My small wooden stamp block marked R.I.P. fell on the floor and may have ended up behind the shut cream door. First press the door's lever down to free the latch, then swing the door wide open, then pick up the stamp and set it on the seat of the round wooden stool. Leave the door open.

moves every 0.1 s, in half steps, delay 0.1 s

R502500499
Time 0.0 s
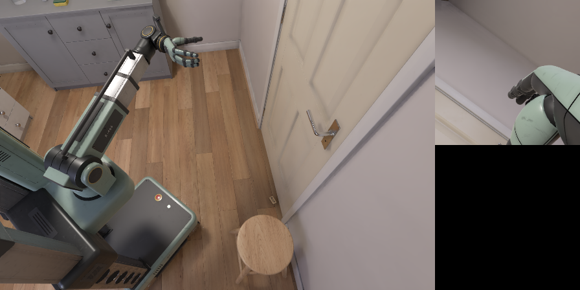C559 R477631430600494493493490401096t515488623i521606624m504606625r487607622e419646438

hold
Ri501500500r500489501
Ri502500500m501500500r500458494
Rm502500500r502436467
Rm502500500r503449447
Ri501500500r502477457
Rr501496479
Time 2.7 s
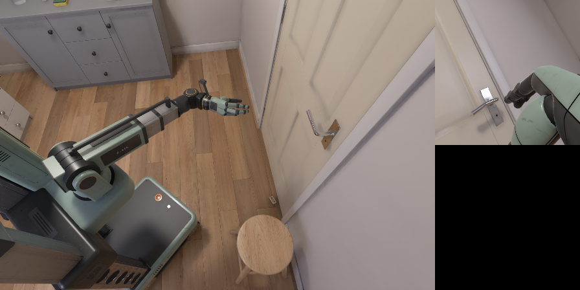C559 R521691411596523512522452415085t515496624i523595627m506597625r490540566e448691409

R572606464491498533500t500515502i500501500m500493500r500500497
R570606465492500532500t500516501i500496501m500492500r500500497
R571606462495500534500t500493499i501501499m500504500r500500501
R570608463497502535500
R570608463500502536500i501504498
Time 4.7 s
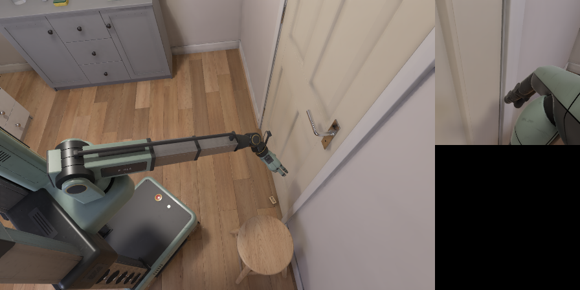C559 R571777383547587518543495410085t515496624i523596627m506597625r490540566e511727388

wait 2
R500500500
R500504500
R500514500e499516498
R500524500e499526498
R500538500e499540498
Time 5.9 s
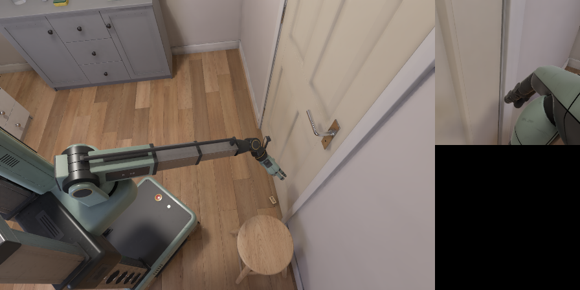C559 R571789382547587518543495410085t515496624i523596627m506597625r490540566e511738388

R500544500e499548498
R500552500e500554500
R500556500e499560498
R501558502e500560500
R501556502e501558502
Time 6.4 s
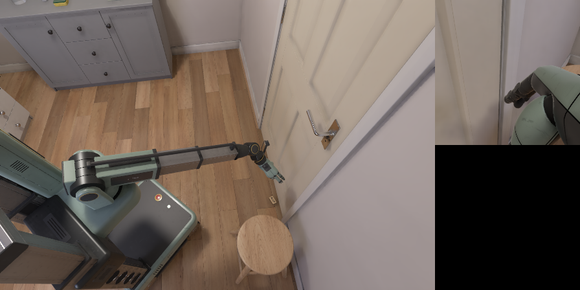C559 R571799382547587518543495410085t515496624i523596627m506597625r490540566e511748388

R501556502e500560500
R500558500e499560498
R500554500e499558498
R500556500e499558498
R500552500e500554500
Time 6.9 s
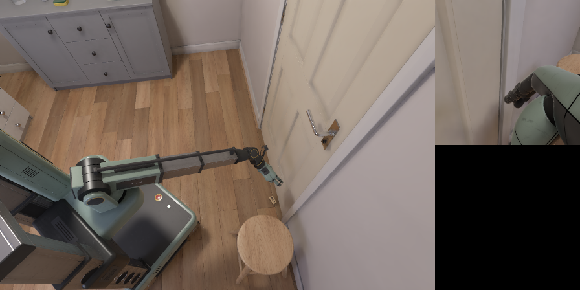C559 R571811382547587518543495410085t515496624i523596627m506597625r490540566e511760388

R500554500e500556500
R500556500e500558500
R500558500e500560500
R500558500e498560501
R500552500e500554500
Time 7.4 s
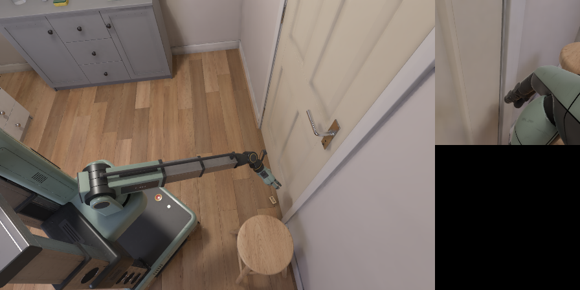C559 R571823382547587518543495410085t515496624i523596627m506597625r490540566e511772388

R500550500e500552500
R500552500e499556498
R500554500e499558498
R500556500e500558500
R500552500e500554500
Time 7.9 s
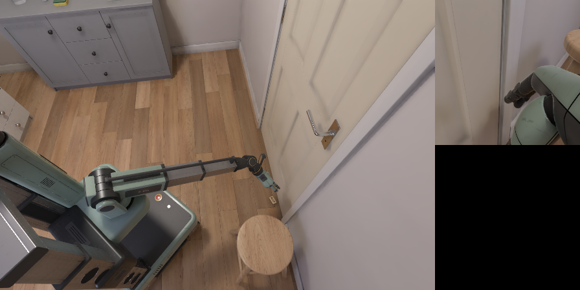C559 R571835382547587518543495410085t515496624i523596627m506597625r490540566e511783388

R500544500e500546500
R500532500
R500520500e500522500
hold
hold
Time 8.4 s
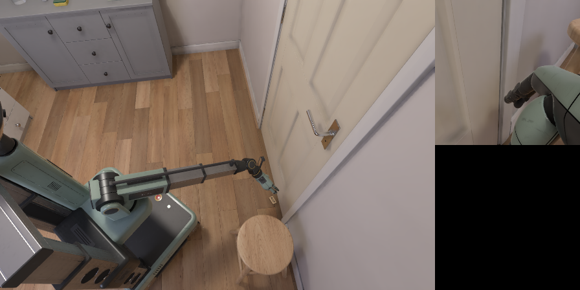C559 R571842382547587518543495410085t515496624i523596627m506597625r490540566e511792388

hold
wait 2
R501504502
R501510502e500512500
R500522500e498524501
R500534500e499536498
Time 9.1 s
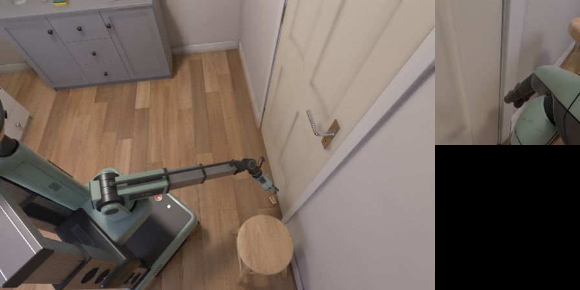C559 R571843382547587518543495410085t515496624i523596627m506597625r490540566e511793388

R500544500e500546500
R500554500e498556501
R498558501e498558501
R498552501e498554501
R500552500e498554501
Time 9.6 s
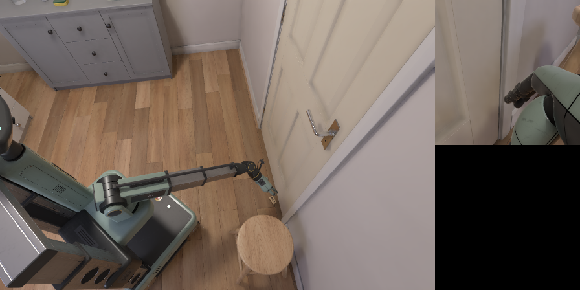C559 R571852382547587518543495410085t515496624i523596627m506597625r490540566e511802388

R500548500e500550500
R500554500e500554500
R500548500e500550500
R500550500e500552500
R500552500e500554500
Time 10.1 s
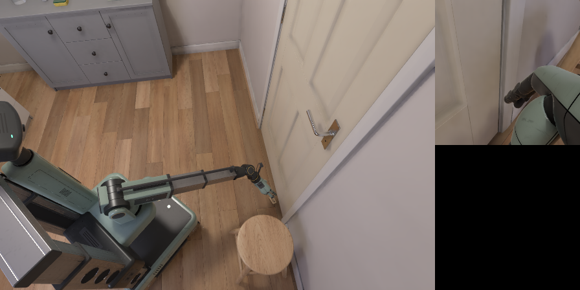C559 R571863382547587518543495410085t515496624i523596627m506597625r490540566e511813388

R500556500e500558500
R500558500e499560498
R500554500e500556500
R500554500e500556500
R500556500e500558500
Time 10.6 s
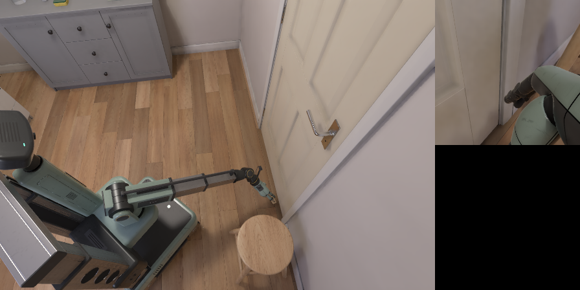C559 R571875382547587518543495410085t515496624i523596627m506597625r490540566e511825388

R500558500e500560500
R500560500e500562500
R500558500e500560500
R500558500e500560500
R500558500e500560500
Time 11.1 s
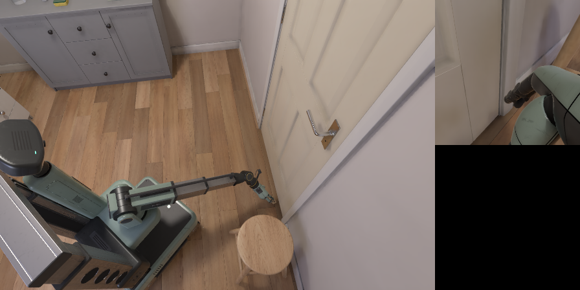C559 R571887382547587518543495410085t515496624i523596627m506597625r490540566e511837388

R500560500e500562500
R500560500e500562500
R500558500e500560500
R500556500e500558500
R500550500e500552500
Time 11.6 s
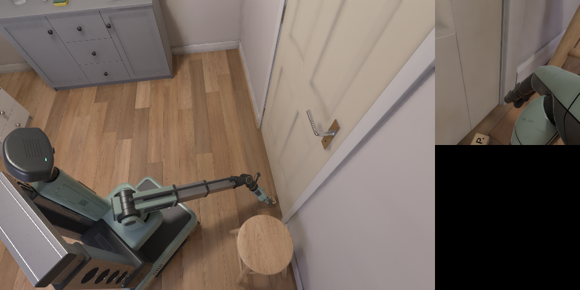C559 R571900382547587518543495410085t515496624i523596627m506597625r490540566e511850388

R500542500e500544500
R500530500
R501518502e501520502
hold
hold
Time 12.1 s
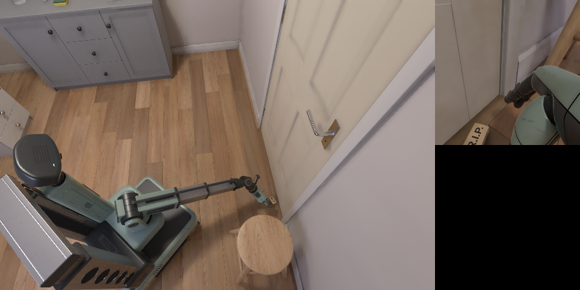C559 R571908382547587518543495410085t515496624i523596627m506597625r490540566e511858388

R500500500
hold
hold
R515516499
R530534500
R551556501502500499500
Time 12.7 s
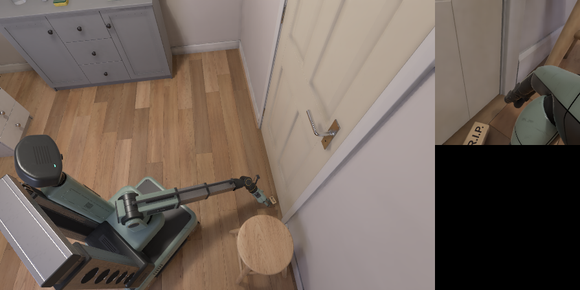C559 R571909382547587518543495410085t515496624i523596627m506597625r490540566e511859388

R562568501
R558570503
R547564502499500498500
R533556503
R522552503
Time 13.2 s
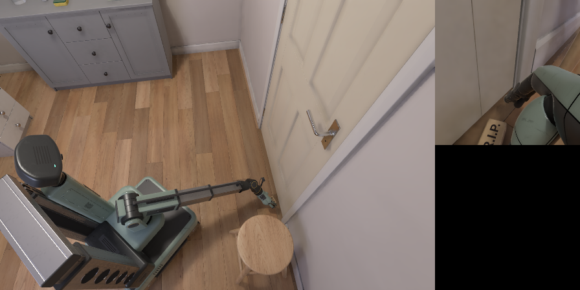C559 R582921383547586518543496410085t515496624i523596627m506597625r490540566e522871389

R514548504
R512540504
R508528504
hold
hold
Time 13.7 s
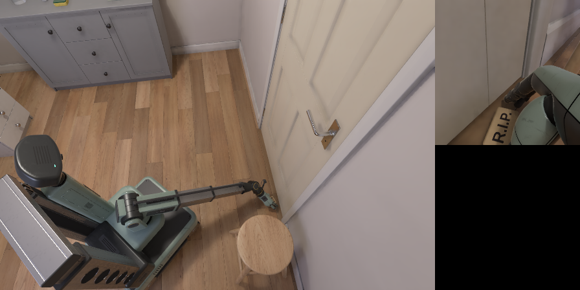C559 R586931383547586518543495410085t515496624i523596627m506597625r490540566e526880390

Rt500502500i500507498m500498500
Rt500505500i500503498m500495500
Rt500508500i500499498m500491500
R500500500t500510500i500494499m500489500
Rt500511500m500488500
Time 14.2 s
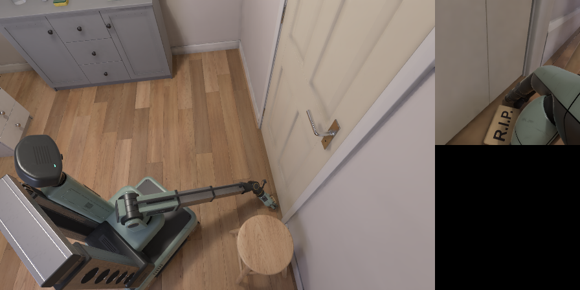C559 R586931384547586518542495410081t515500624i523597627m506595625r490540566e526880390

Rt500511500i501495499m500488500
Rt500511500i501493500m500488500
Ri500490500m500495500
Rt500497500i500489500m499500500
Ri500489500
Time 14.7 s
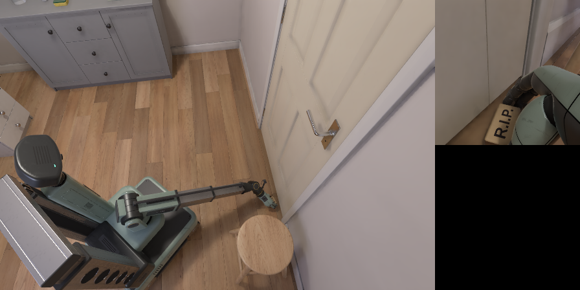C559 R586931383548586518542495410056t516513625i524586626m507583626r490540566e526880390

Rt500513498i500497499m499492498r500500499
Rt502532494i499494499m500485497r500500497
R498498501t504544488i498488498m499479495
R494482500t503539489i498484498r500500497
R489464498t503540488i498480497m499477494r500500497
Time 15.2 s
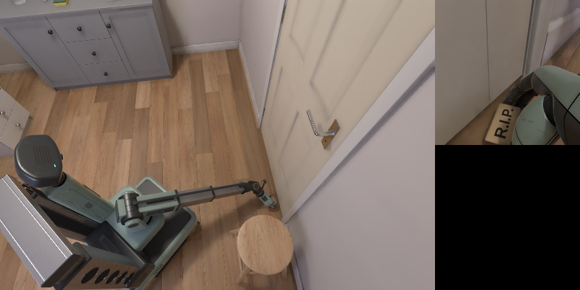C559 R586931384548586518543495410052t516515624i524582625m506582625r490540564e526880390

R484450497
R482450498r500500497
R489464500
Rt502537489i499483498m500479495r500501497
Rt502535490i499484498m500480495
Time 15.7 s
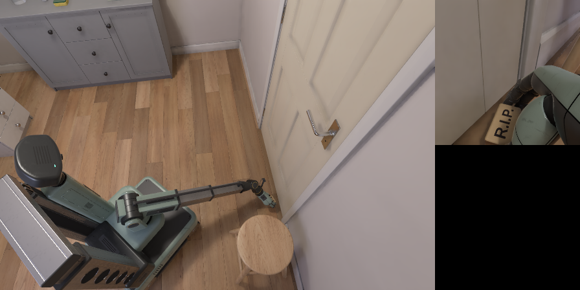C559 R583924383547586518543495410052t516515625i523582625m506581625r490540560e523873390

Rt502534491m500481495r500501498
Rt501533491i499485498r500501498
Rt501532492m500481496
R494500494500504500500r500501499
R486500486500512500500r500501500
R475500471500522500500t501531492i499486498r500501500
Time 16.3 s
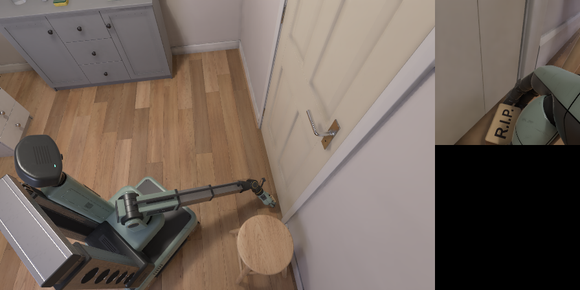C559 R583923383548586518542495409052t515515625i523582625m506582625r490542556e523872390

R464500460501532502500
R456500448501540502500
R452500443501544502500
R450502441500546500500
R450502441498546501500
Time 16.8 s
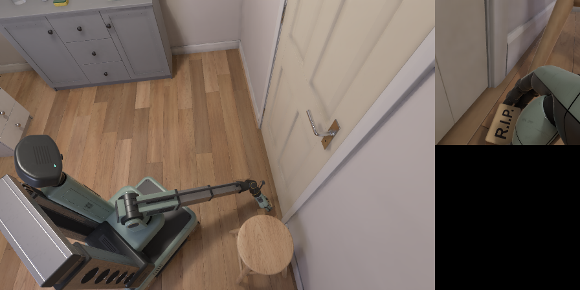C559 R576923374550586508521496402052t515515624i523582625m506581626r490543556e520872389

R450502441498548501500
R450500441499548503500
R448500442501548502500
R448500442500548500500
R448502442500548500500
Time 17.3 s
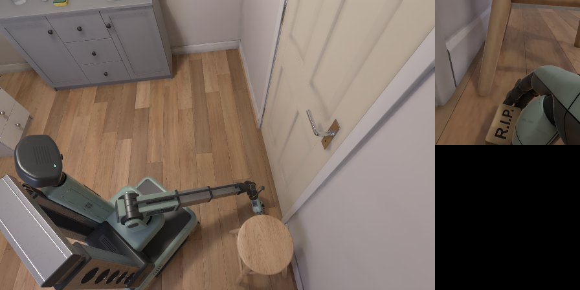C559 R565924362549587491488496401052t515515624i523582625m506581626r490543556e519872386

R448502442498548501500
R448502444498546501500
R449500446498546501500
R450502450500544500500
R456504454500542500500
